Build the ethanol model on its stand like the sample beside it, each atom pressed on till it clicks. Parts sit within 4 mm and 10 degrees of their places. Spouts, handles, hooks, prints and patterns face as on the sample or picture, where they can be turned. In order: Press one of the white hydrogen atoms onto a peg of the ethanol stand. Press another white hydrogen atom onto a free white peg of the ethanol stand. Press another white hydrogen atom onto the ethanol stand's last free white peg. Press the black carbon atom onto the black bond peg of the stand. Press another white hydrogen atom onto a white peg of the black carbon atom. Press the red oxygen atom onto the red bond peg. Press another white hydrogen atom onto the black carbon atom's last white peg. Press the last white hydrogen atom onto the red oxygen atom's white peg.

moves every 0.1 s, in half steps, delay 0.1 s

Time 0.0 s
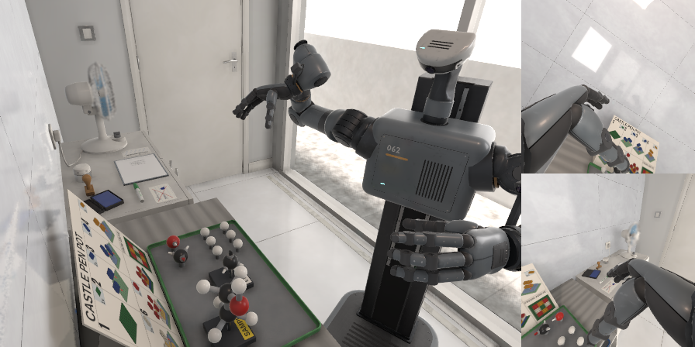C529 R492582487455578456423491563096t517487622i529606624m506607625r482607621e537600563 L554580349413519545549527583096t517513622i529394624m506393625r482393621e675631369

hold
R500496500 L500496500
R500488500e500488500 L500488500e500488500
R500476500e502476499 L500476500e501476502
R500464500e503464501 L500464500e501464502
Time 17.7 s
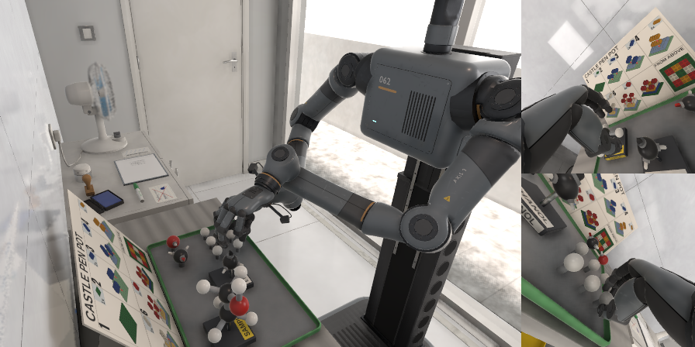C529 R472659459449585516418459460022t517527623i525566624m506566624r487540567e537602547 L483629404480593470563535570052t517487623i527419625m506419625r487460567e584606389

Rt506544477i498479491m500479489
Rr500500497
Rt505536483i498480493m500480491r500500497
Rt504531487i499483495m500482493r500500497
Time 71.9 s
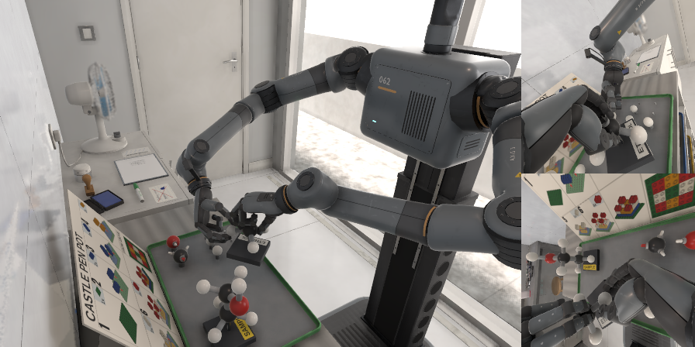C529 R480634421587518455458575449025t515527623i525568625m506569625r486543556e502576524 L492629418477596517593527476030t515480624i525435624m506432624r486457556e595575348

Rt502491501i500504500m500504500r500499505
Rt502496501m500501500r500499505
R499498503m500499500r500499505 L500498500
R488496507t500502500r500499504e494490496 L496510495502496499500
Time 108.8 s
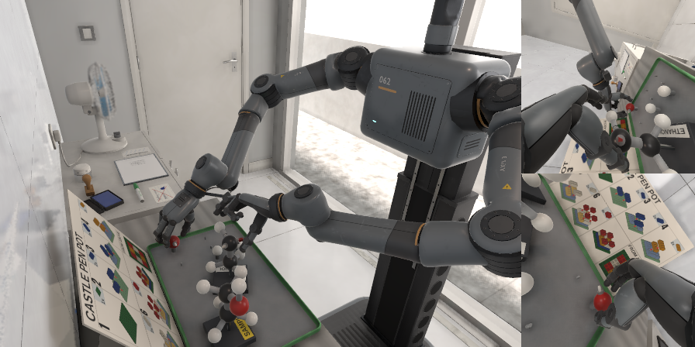C529 R439656436476597501442486420046t517515623i526579624m506579625r487540567e502572529 L481631416434574484554531422096t517512622i529394623m506394625r487460566e594584353

R496516502t500505499i500498500m500498499 L488512498
Rt502520495i499491498m500491497r500500498 L488512496
Rt504538485i499484495m500483493r500500497 L488510498
Rt506547477i498476492m500476490 L490510497t500490502i500502501m500502500
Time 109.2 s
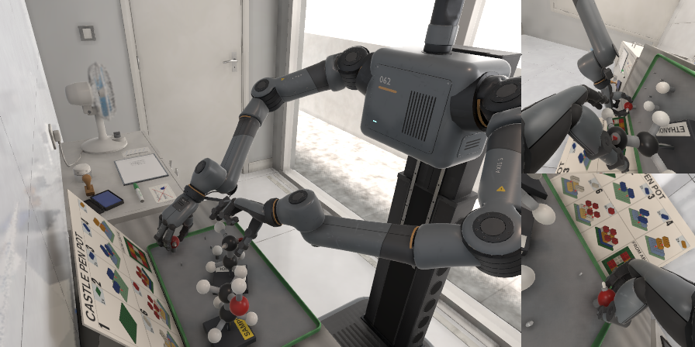C529 R439659436476597501442486420031t517525623i526571624m506573624r487540566e503575527 L478634415434574484554531422096t517512622i529394623m506394625r487460566e593586355

Rt505539483i498480494m500479492r500500497 L497506497t500485502i499508501m500508500
Rt505535486i499481495m500480493r500500497 L501504497t500483502i499511501m500511500
Rt506539483i498479494m500478492 Lt500494501i499511501m500511500
R497498499t505533487i499483495m500481493r500500497 Lt500502500i499511500m500512500
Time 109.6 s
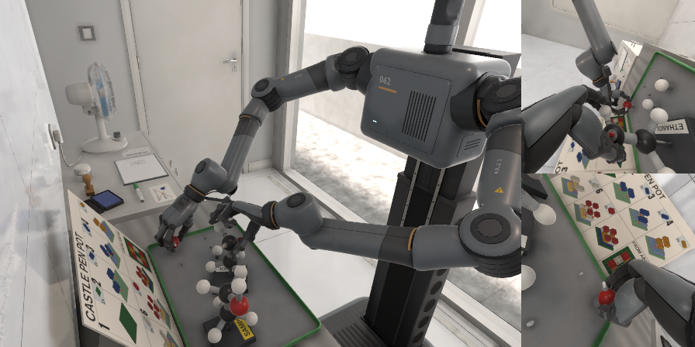C529 R439659436476597501442486420029t516526623i526570624m506572624r487540562e503575527 L477635415434574484554531422082t516501623i528403625m506402625r487460566e593587356

R497484499t504528491i499486497m500484495 Lt501492501i500502501m500501500
R500470500498500501500t504527491i499487497m500485495r500500497 L500500500t501471500i500507501m500506500r500500498
R506458500494506502500t504529490i499486496m500484494r500501497e499480520 Lt503450494i499516501m500514499r500500497
R516454498488514503500t504527491i499487496m500485495e508490529 Lt505441486i498527500m500524497
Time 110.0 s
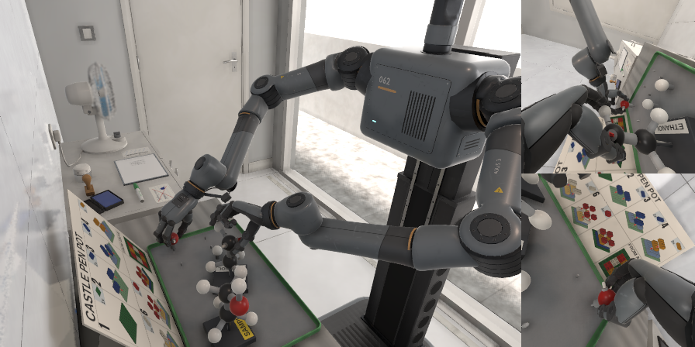C529 R439655436476597500441485420029t516525623i526570624m506572624r487540559e502573528 L477635415434574484554531422078t516499624i528405625m506405625r487460565e593587356

R525458498482520503500t503520494i499490497m500488496 Lt505444486i498529500m500526496r500500497
R530466501478526505500t503521494i499490498r500501499 Li498531499m500528496r500500497
R533472502476528505500t503524493i499488498m500487496r500502499
R535476501474528506500t503530489i499485496m500484494 Lt506446485r500500497
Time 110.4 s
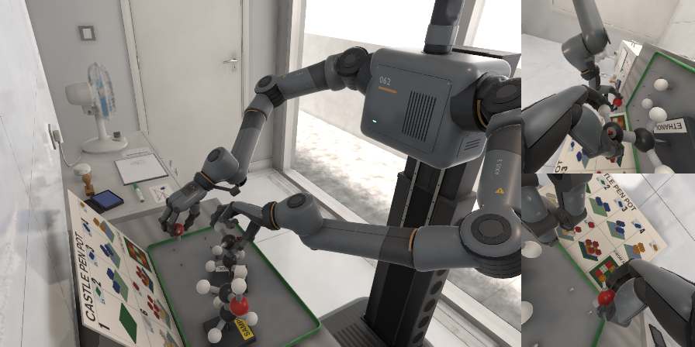C529 R444646436473596491430474434030t517525623i526571624m506572624r487542557e505574535 L477636414434574484554531422074t515495624i528405625m506405625r487460562e593587356

R537478500473528509500t503533487i499483495m500482493 Li498531499
R537480500473528509500t503533488i499484495m500483494 Lm500527496r500499497
R537484500473526507500 Lt505452489i498526500m500523497
R539486501473526507500 L499498503501498502500t501498500i499509500m500508500r500501506
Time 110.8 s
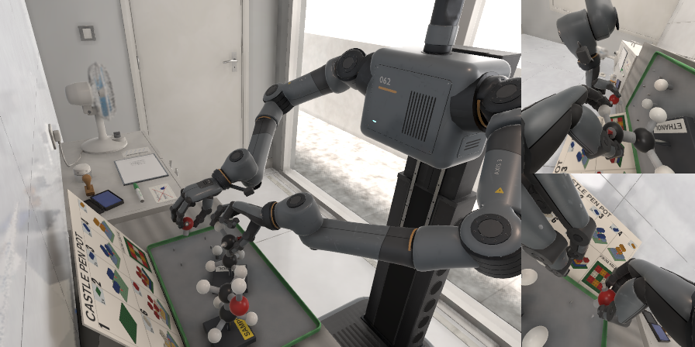C529 R451640436465591479419459457029t516525623i526570624m506572624r486543556e513582541 L477636414434574484554531422074t516495624i528405625m506405625r487459559e593587356

R541488501473526507500t505531489i499485496e533536508 L499498503501494502500t502498500i499511500m500510500r500501506
R541490501471524508500t505530489i499486496m500484494 L498498501500490500500t502496500i499512499m500511499r500501506e497502503
R537494500473520507500t504529490i499487496m500485495 L497498499500482500500t502491500i499511499m500510499r500500504e494506507
R532496500476518505500t504528490 L497498497500474500500t501488500i499510499m500509499
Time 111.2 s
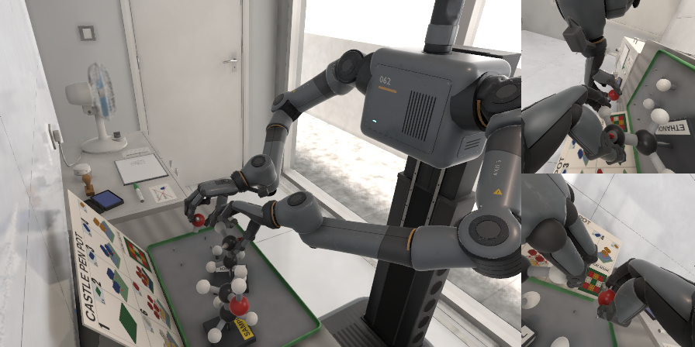C529 R459637436456584467416449483029t517525623i526570624m506572624r486543556e520591543 L477635415435573481558532425077t517502623i528409624m506410625r487460565e593588357

R526498500482514503500t503525492i499489497m500487496 L497498497500470500500t502487500i499510500m500509499
R519500499488508503500t502519495i499492498m500490497 L497498497500466500500t502485500i499511500
R511500500494504502500i499491498m500489497 L497496497500464500500t502484500
R506502500496502502500t503520495 L495496498500464500500t502482500i499512501m500510500
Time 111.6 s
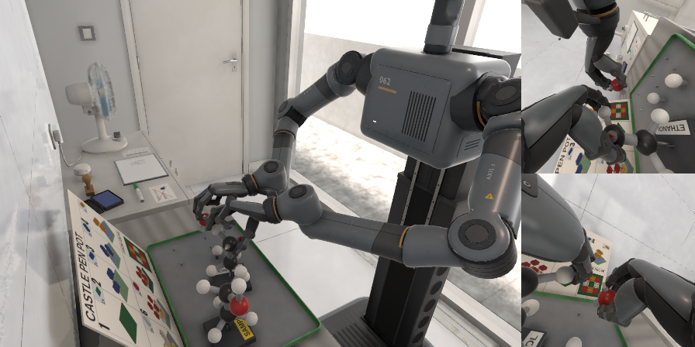C529 R463637436451579462416446497030t517525623i526570624m506572624r486543556e525596543 L476636413441573466573532440076t517502623i528410624m506410624r487460567e592593361

Rt503521494 L496496500500468500500t502481500i499513501
R501500502t503524493i499489498m500488496 L496496502500472500500t501479499m500511499
Rt503525492i499488497m500487496 L498496501500480500500t501478499i499514500
Rt503527491m500486495 L500498500500486500500t501483500i499509501m500505499
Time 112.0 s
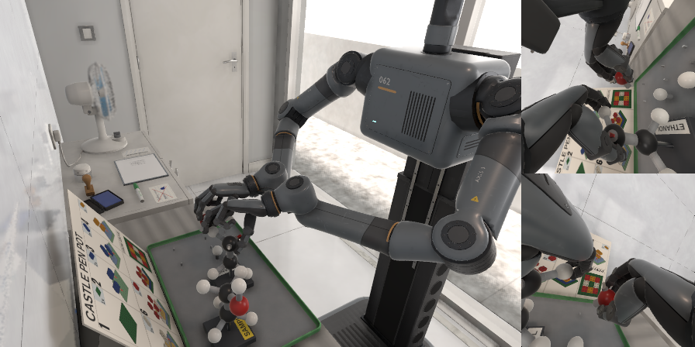C529 R464637436451578461416446498030t517525623i526570624m506572624r486543556e526597543 L475636412450574454585531458075t518501623i528409624m506410625r487460567e590598368

Lt500489502i500502502m500499500
Rt502526492 Lt500494503i500500503m500494501
Lt500496503i500500503m500492501
Lt500497502i500498501m500492500
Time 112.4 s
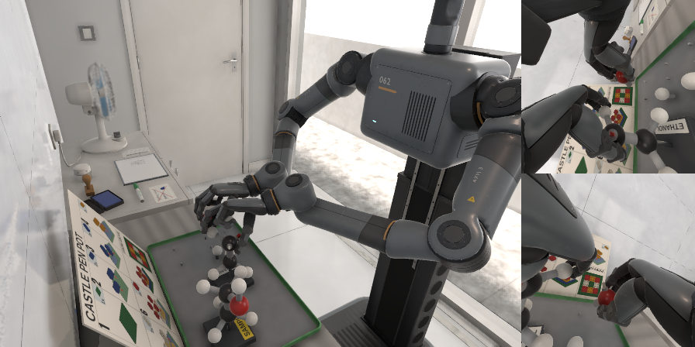C529 R464637436451578461416446498029t517525623i526570624m506572624r486543556e526597543 L475635412452574452587532461080t517501624i528405626m506405625r487460567e589599370

Rt503525492m500487496 Lt500498500i500497499m500494499
Rt503524493i499489497 L499500498t500500499i500496498m500495499
L503494503t501505499i501492497m500494500e498494494
L509484507t500507498i501490496m500495500
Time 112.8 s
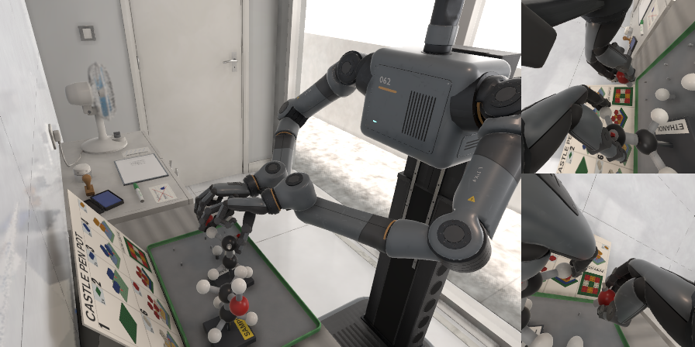C529 R464637436451578461416446498030t516525623i526570624m506572624r486543556e526597543 L476635413452574452587531461086t517503624i528403626m506397625r487460567e589599370

Rt503523493i499490497m500488496 L517476515t500508498i501489496
L521472520t500506498i501493497
L518474517t500505499
Rt503524493i499489498m500487496 L513482512
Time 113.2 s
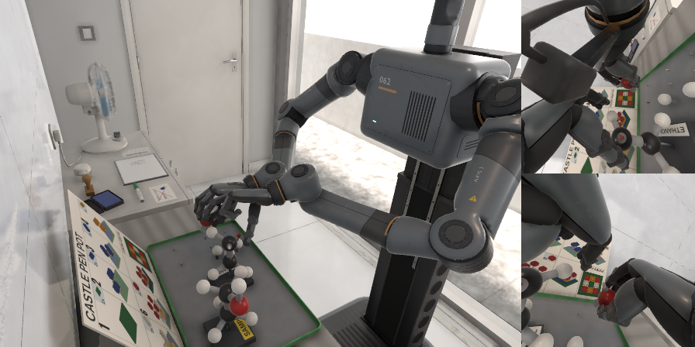C529 R464637436451578461416446498030t517525623i526570624m506572624r486543556e526597543 L479630416452573452587532461096t517511622i529397624m506393625r487460567e589598369

Rt503526492i499488497 L507490506
hold
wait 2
Rt502524492
hold
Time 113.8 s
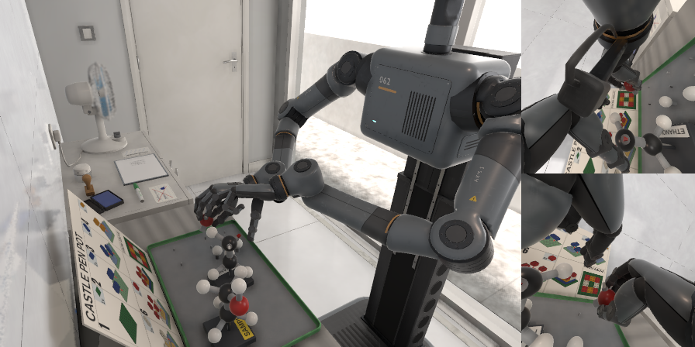C529 R464637436451578461416446498029t517525623i526570624m506572624r486543556e526597543 L480628417452574452587531461096t517513622i529397625m506393625r487460567e589598369

hold
hold
hold
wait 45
L505494496506498498500
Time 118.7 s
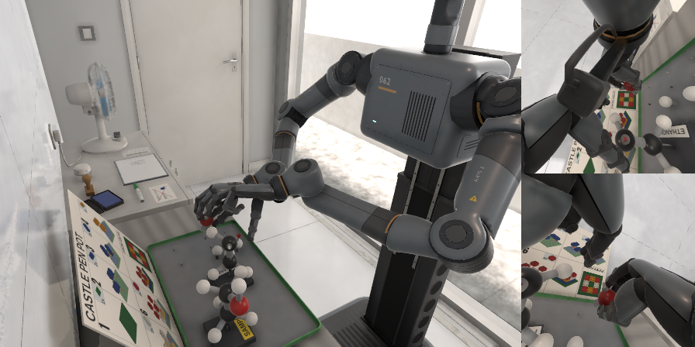C529 R464637436451578461416446498029t516525623i526570624m506572624r486543556e526597543 L480628417452574452587531461096t517513622i529397625m506393625r487460567e589598369

R502498499500502500500 L508486488512496497500
R509494494496506500500 L506484478519494494500
R516488487492510501500 L504488468527492491500
R530482477488516503500 L502488462532490487500e514488477
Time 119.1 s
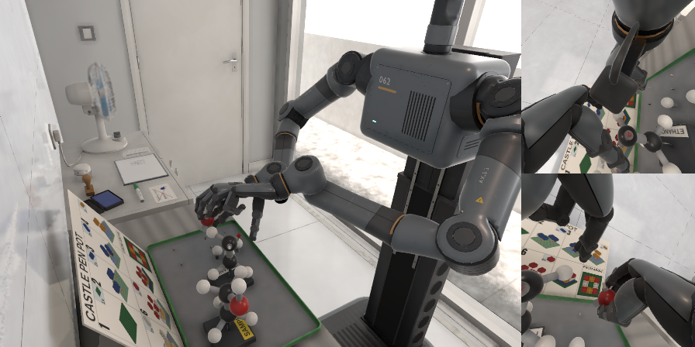C529 R464636436450578461416446500029t516525623i526570624m506572624r486543556e526598542 L481626415455578457588532466096t517513622i529397625m506393625r487460567e591598367

R543478472482520503500 L502490462533488485500e511486478
R553480472478524505500t504526492m500486495 L499492466533486485500
R557482477476526505500t503524493m500487495 L499494470530484484500
R558482479474528506500t504526492m500486495e534542450 L499494472530482484500
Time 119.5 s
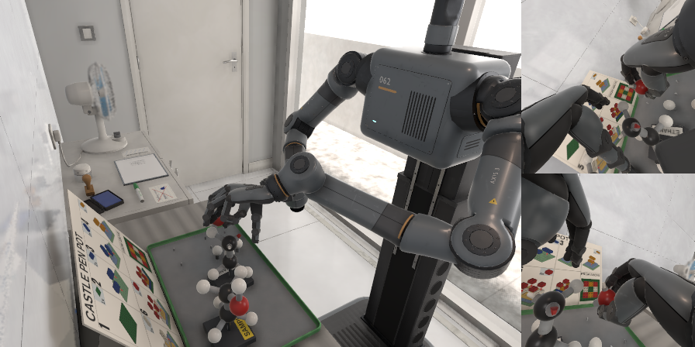C529 R474631430442571460419446522029t517525623i526570624m506572624r486543556e531605535 L482624407468592477594529484096t517513622i529397625m506393625r487460567e594596363

R558484479474528506500t504529490i499486496m500484494e533536448 L499494477527482482500
R556490479474526506500t504533488i499484496m500483494 L500496478526480483500
R556492479474526506500t504534487i499483495m500482493 L498496479526478483500
R555494482474526506500t503528491i499487497m500485495 L500498483526478483500
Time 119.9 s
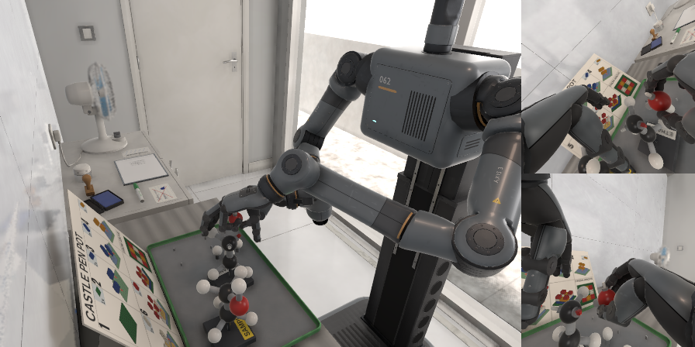C529 R486628426431560460428450549029t517525623i526570624m506571624r486543556e539614525 L482623402482598493598518503096t517513622i529397625m506393625r487460567e593595363

R553494481475526508500t502523493i499489497m500488496 L499496487523478482500
R544498482477522507500t502522493e545522447 L499496487523476482500
R536500481479518506500t502522494i499490498e550518454 L499496487524474484500
R522504485484514504500 L498496490522472485500
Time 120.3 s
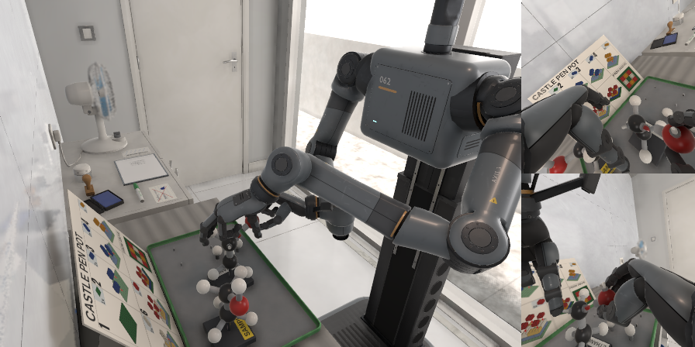C529 R496627423421550464441458569030t517525623i526570624m506572624r486543556e549619513 L483623400495599510597502523096t517513622i529397625m506393625r487460567e590595364

R510504487490510502500 L499498492519472484500
R500504489 L500498496519472484500e484498509
R493504494498502501500t502521494m500489497 L500500496518472486500
R494502496t502522493 L500498496517474489500
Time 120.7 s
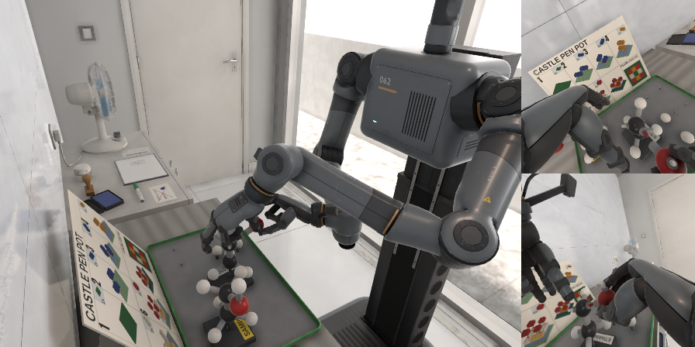C529 R498628420418547466447462575030t517524623i526570624m506572624r486543556e554621506 L483622399503597525590486542096t517513622i529397625m506393625r487460567e587595367

R499500498m500488496 L501498497513476490500
Rt502523493i499489497 L502500499510482492500
Rt502524493i499488497m500487496 L503498501507488495500
L501500502503494497500
